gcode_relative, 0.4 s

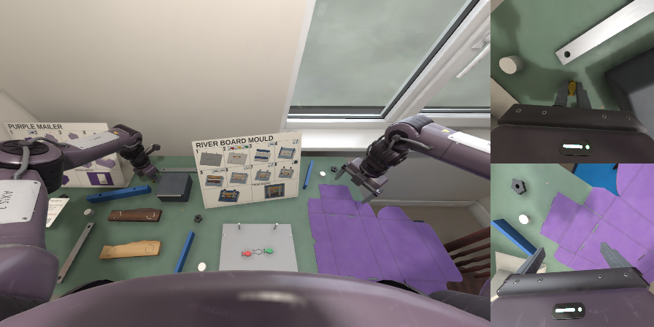R 440 -406 132, 0 0 -100, -85 -53 0, 110. L 559 440 15, 0 0 -100, -58 -81 0, 15. Base. Head 0 52. Camera 131 0 689, 61 0 -79, 0 -100 0

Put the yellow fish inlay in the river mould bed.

T2 G91 G1 X0.1 Y0.0 Z17.3 A0.0 B0.0 C0.0 S12.1
